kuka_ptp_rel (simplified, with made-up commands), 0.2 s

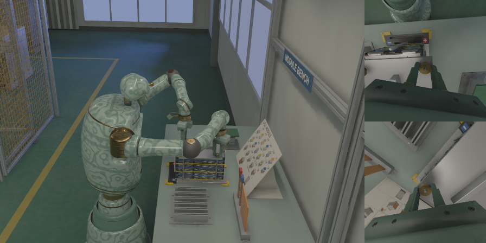R joints 100 11 -80 72 -137 123 147, 566 -39 184, -1 0 -100, -78 63 0, 29. L joints 128 38 -111 126 -101 88 -143, 395 135 184, 0 -1 -100, 34 94 -1, 29. Torso joints 255. Base. Camera 288 -1689 1155, 5 90 -43, 100 -4 2

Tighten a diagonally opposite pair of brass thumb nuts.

R: GRIP(0.0)
L: GRIP(0.0)
